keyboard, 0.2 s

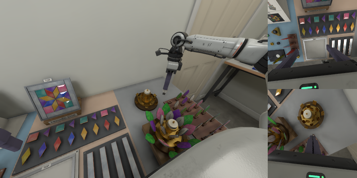R 196 355 421, -5 99 -13, 36 14 92, 2. L -366 258 47, 0 100 0, 90 0 45, 128. Base. Camera 477, 0 66 75, 100 0 0

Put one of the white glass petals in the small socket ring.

R> a24 r8 w10 k3 e18 j2 x2
